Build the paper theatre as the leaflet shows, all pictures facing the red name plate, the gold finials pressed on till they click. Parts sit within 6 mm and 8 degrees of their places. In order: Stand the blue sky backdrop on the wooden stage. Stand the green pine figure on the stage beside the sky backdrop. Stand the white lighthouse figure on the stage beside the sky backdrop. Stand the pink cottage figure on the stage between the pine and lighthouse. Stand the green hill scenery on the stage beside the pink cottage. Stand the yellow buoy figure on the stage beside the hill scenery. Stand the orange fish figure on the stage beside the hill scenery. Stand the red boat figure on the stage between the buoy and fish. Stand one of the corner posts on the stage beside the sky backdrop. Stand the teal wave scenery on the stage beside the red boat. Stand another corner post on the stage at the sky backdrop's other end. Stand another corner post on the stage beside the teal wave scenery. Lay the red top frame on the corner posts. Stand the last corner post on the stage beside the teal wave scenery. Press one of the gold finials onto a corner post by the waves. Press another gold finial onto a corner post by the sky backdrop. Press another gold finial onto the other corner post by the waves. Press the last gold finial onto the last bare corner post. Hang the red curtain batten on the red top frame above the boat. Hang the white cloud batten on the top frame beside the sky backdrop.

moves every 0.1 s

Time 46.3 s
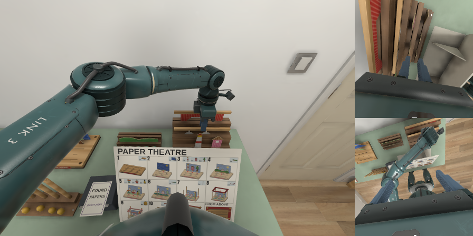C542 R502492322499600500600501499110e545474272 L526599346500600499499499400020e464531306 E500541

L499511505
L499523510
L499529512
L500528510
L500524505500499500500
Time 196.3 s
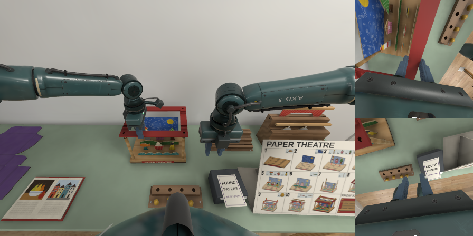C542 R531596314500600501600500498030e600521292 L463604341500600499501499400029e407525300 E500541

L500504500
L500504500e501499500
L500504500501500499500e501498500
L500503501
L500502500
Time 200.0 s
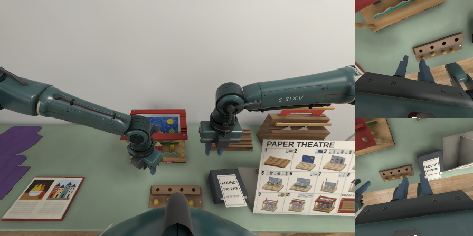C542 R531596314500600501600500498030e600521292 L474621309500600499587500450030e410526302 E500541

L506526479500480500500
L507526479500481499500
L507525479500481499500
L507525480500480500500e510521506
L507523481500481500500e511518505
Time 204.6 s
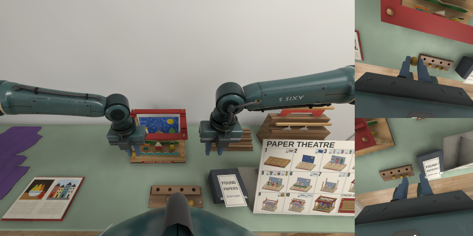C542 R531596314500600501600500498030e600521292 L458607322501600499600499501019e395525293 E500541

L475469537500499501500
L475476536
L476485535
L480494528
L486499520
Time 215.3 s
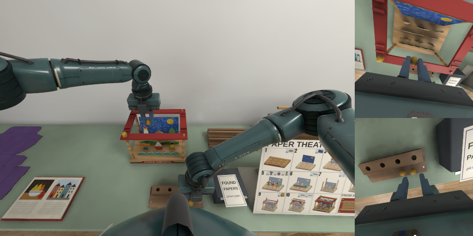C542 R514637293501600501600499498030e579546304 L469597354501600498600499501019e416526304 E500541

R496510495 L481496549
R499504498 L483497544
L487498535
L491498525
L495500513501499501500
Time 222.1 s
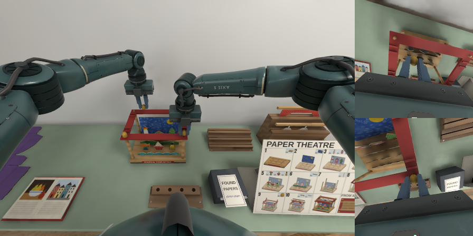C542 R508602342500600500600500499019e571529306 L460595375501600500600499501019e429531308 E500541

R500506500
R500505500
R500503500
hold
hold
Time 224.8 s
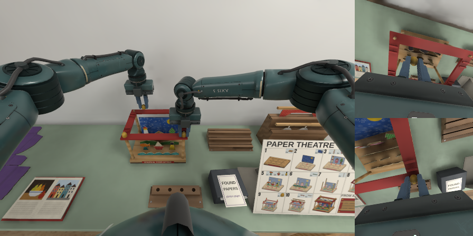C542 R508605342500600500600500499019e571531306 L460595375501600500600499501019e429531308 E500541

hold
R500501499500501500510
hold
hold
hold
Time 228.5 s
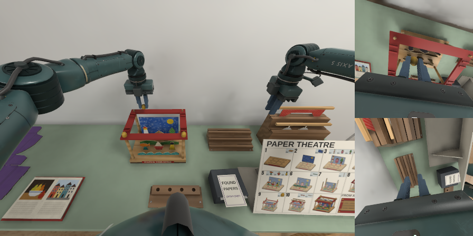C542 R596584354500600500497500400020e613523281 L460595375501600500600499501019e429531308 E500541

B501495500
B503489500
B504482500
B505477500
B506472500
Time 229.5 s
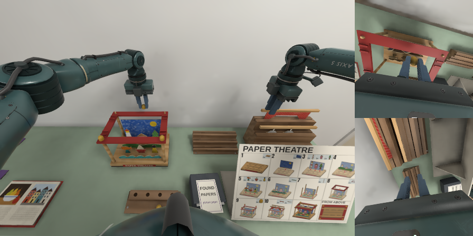C542 R596584354500600500497500400020e613523281 L460595375501600500600499501019e429531308 E500541

B508464500
B508466500
B507470500
B505475501
B504480501
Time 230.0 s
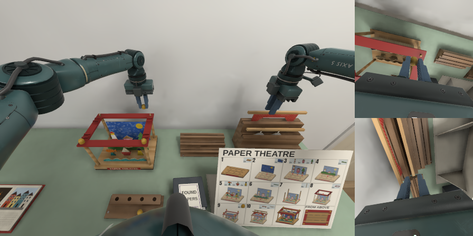C542 R596584354500600500497500400020e613523281 L460595375501600500600499501019e428531308 E500541

B503485500
B502490500
hold
hold
hold
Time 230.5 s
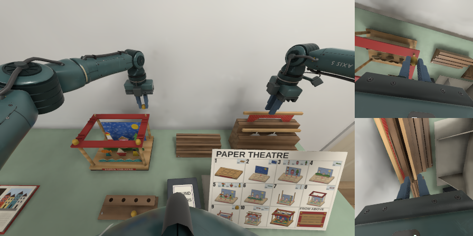C542 R596584354500600500497500400020e613523281 L460595375501600500600499501019e429531308 E500541

hold
hold
hold
hold
L502503501
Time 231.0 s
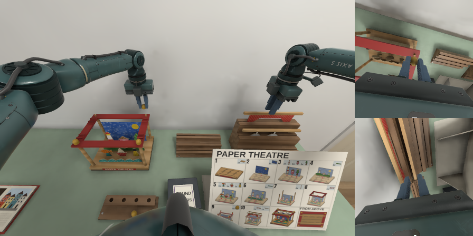C542 R596584354500600500497500400020e613523281 L460595375501600500600499501019e429531308 E500541

L504506501
L503505501
hold
hold
hold
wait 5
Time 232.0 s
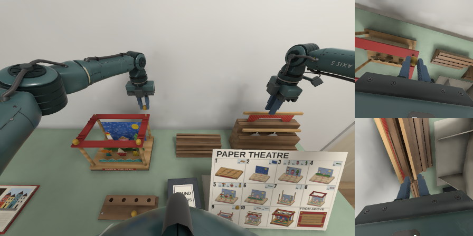C542 R596584354500600500497500400020e613523281 L461596376501600500600499501019e430532308 E500541

L499508497499501500500
L499516495
L499517496
L500513498
L500509499
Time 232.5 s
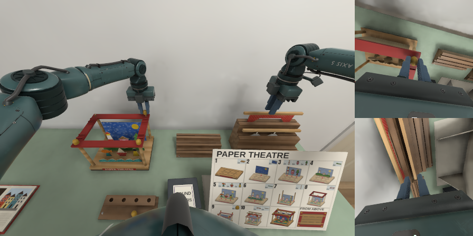C542 R596584354500600500497500400020e613523281 L461603374501600499600499500019e429535308 E500541

L500507500
L500505500
L501505500
L500505500500500501500
hold
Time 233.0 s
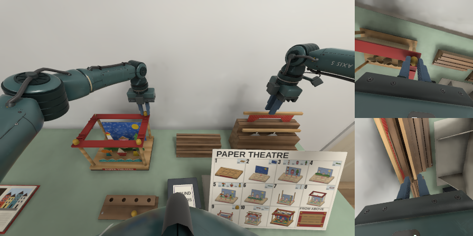C542 R596584354500600500497500400020e613523282 L461604375500600500600500500019e429536309 E500541

hold
L500495500
L500485501
L500479503
L500481503
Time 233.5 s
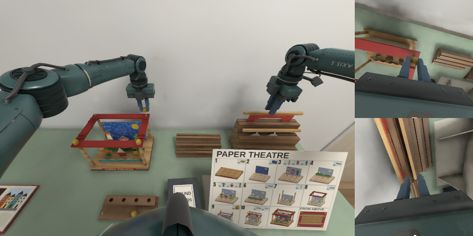C542 R596584354500600500497500400020e613523281 L461598375500600499600500500019e429534309 E500541

L500489502
hold
hold
hold
L500508498
L501516496
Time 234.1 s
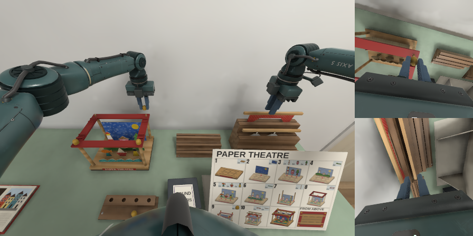C542 R596584354500600500497500400020e613523281 L461597375500600499600500500019e430533309 E500541

L501517497e497504499
Re500500500 L500513499
Re500502499 L500509500e500502500
L500509499
L501503500
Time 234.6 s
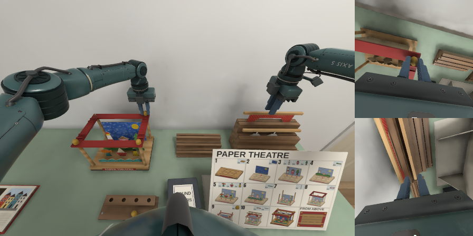C542 R596584354500600500497500400020e613523281 L461604374500600499600500500019e429536308 E500541

L500505499
hold
hold
hold
L500502500
L500505500
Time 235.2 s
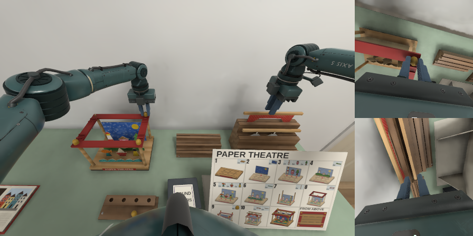C542 R596584354500600500497500400020e613523281 L461605374500600499600500500019e429536309 E500541

L500506500
L500507500
L500509500
L500511500
hold
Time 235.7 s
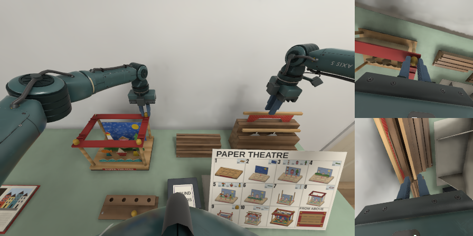C542 R596584354500600500497500400020e613523282 L461606375500600500600500500019e430537309 E500541

L499510499499500500500
L499506499
L499502499
L499498499
L499495499
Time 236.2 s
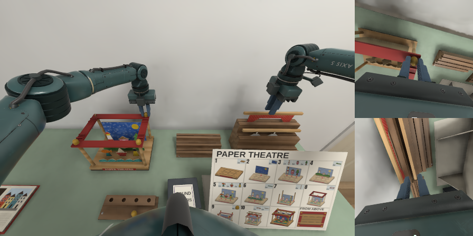C542 R596584354500600500497500400020e613523281 L461606374500600499600500500019e429537309 E500541

hold
L500497500
hold
hold
L500501500
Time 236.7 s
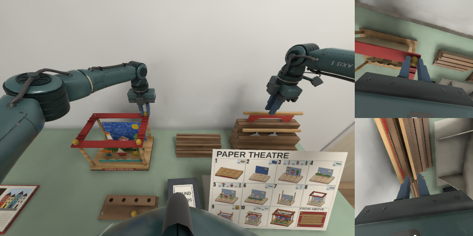C542 R596584354500600500497500400020e613523281 L461605374500600499600500500019e429537309 E500541

L500502500
L500503500
L500503500
hold
L500500500500500500510
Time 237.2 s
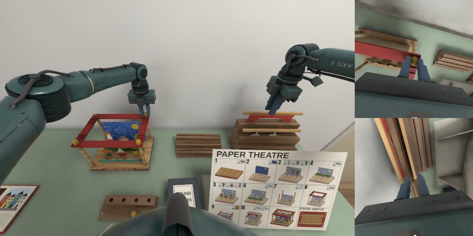C542 R596584354500600500497500400020e613523281 L461606374500600499600500500019e430537309 E500541

hold
hold
hold
L500498500
L500489500
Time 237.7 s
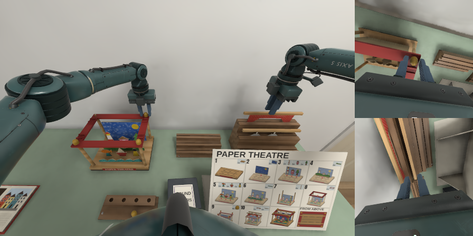C542 R596584354500600500497500400020e613523281 L461606374500600499600500500029e430537309 E500541

L500478498
L500471487
L499472473e469475490
L498482459e460476485
L498494450e459483483
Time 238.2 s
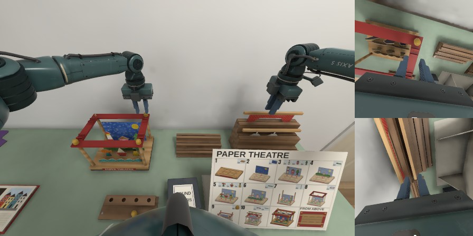C542 R596584354500600500497500400020e613523281 L461594362500600500600500500029e418527305 E500541

L499500445e461487481
L499501444
L499502444
L498504445
L498509446e476497483
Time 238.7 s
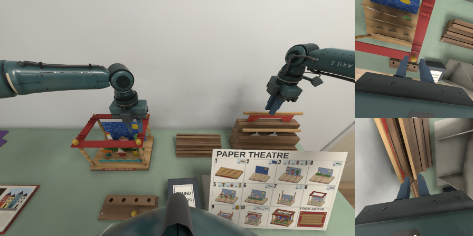C542 R596584354500600500497500400020e613523281 L460594334500600500600500500029e400523296 E500541

L499516447e481500486
L499524451499501500500
L499531455
L499537459
L499540461
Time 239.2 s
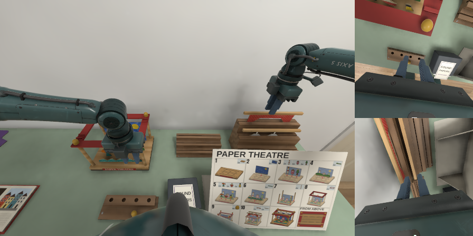C542 R596584354500600500497500400020e613523281 L460609310500600499600500500029e393527291 E500541

L500541463e499518502
L500541463
L499541464
L499540464
L499537466
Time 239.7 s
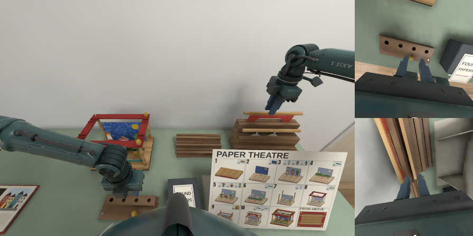C542 R596584354500600500497500400020e613523281 L459631291500600499600500500029e393539292 E500541

L500533469e498534496
L500526477
L500518483
L500509492
hold
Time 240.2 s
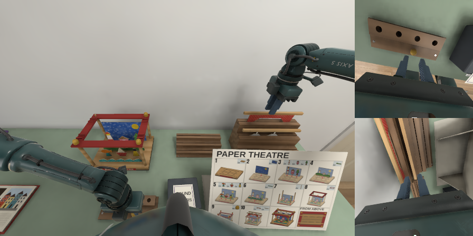C542 R596584354500600500497500400020e613523281 L459640282500600499600500500029e393551291 E500541

hold
hold
L499510502
L498519504
L498522503
L499519502e500514496
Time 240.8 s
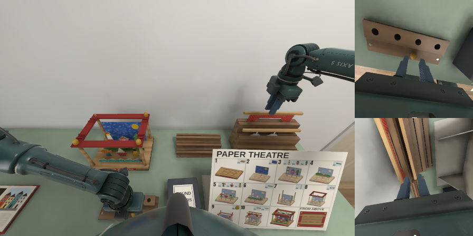C542 R596584354500600500497500400020e613523281 L458646283499600499600501499029e394554291 E500541

L500517501e498517493
L500515500
L500509500
hold
hold
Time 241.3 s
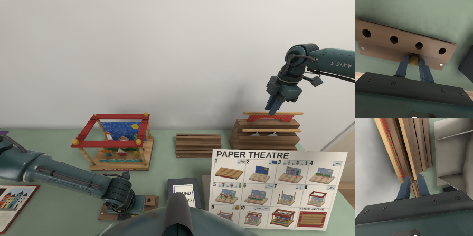C542 R596584354500600500497500400020e613523281 L458653283499600499600501499029e394560289 E500541

L500500500500500499471
hold
hold
hold
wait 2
L500488501
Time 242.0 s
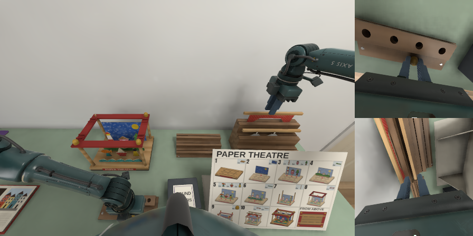C542 R596584354500600500497500400020e613523281 L458653283500600499600500499019e394560289 E500541

L500474502
L498462508
L495457516
L493456526500500501500
L491457533e492468497
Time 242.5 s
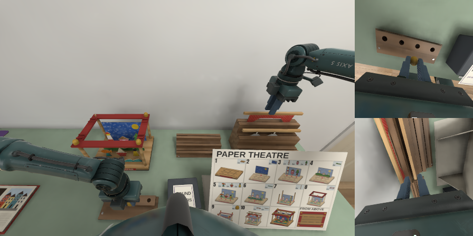C542 R596584354500600500497500400020e613523281 L457634289500600499600500499019e388548287 E500541

L490459537e493470496
L490460539e492472495
L490460538
L490460539
L489462540
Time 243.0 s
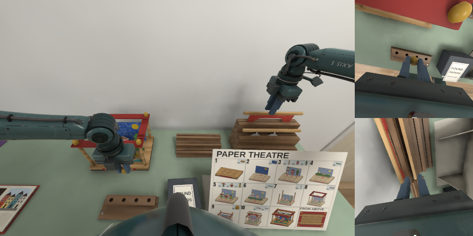C542 R596584354500600500497500400020e613523281 L452613309500600499600500499019e385535285 E500541

L488464542
L488470545
L487476548500499500500e509489508
L486484552e513492512
L486490554
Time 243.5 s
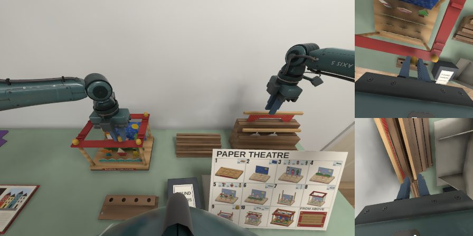C542 R596584354500600500497500400020e613523281 L445598333501600499600499500019e389529287 E500541

L486495554
L486497554
L485497555
L485498555e532504523
L486498551e536505524
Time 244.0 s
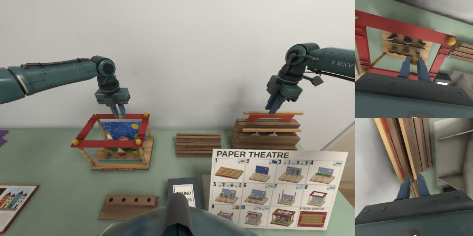C542 R596584354500600500497500400020e613523281 L438596362501600498600499500019e402531298 E500541

L488498546e539505522
L491499537
L493500526501499501500
L496501513
hold
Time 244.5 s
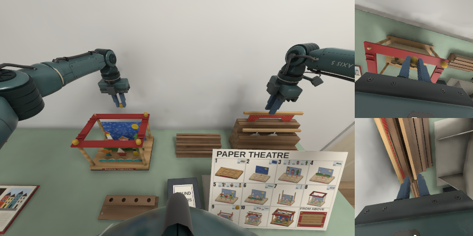C542 R596584354500600500497500400020e613523281 L433595378501600499600499501019e418534306 E500541

hold
hold
hold
hold
R507503505
R515507511
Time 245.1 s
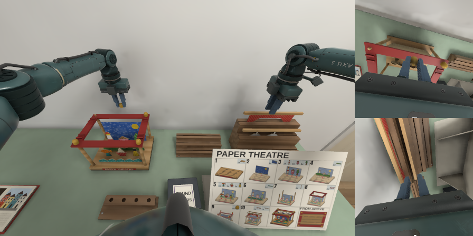C542 R597584355500600500497500400020e613523282 L433595378501600499600499501019e418534306 E500541

R523512517
R527514521
R528515522
R526514521
R519514515
